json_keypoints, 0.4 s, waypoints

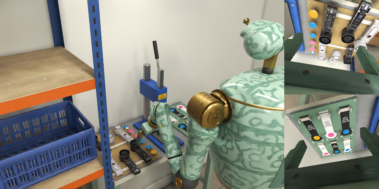R 426 -117 156, 37 8 -92, -20 98 0, 110. L 358 307 160, 39 7 -92, -19 98 -1, 110. Base. Camera -564 733 930, 81 -35 -47, -39 -92 0
{"right": {"points": [381.5, -126.0, 267.1, 439.2, -180.4, 156.0, 413.5, -53.0, 156.4]}, "left": {"points": [310.6, 299.2, 269.9, 345.5, 371.0, 159.2, 370.2, 243.4, 160.6]}, "base": [0.0, 0.0, 0.000]}

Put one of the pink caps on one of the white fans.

{"right": {"points": [383.5, -126.1, 266.2, 440.9, -180.5, 155.0, 415.3, -53.1, 155.4]}, "left": {"points": [312.6, 299.2, 269.3, 347.2, 371.0, 158.5, 371.9, 243.3, 159.9]}, "base": [38.8, 0.0, 0.000]}
